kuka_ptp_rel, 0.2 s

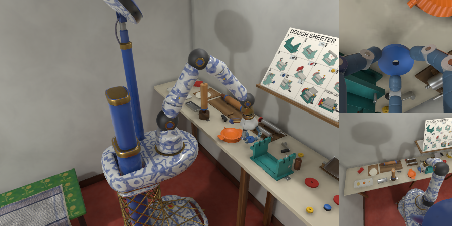R joints 9 23 -10 117 16 31 -51, 485 -121 61, 18 1 -98, 93 33 17, 44, tips 0 -29 146, 26 15 146, -26 15 146. Torso joints 479. Base. Camera -307 -1069 945, 29 81 -51, 92 -38 -7

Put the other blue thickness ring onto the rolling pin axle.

PTP_REL {A1 -1.94, A2 -4.62, A3 -1.43, A4 -0.13, A5 -2.47, A6 4.55, A7 2.94}
GRIP(29.2)
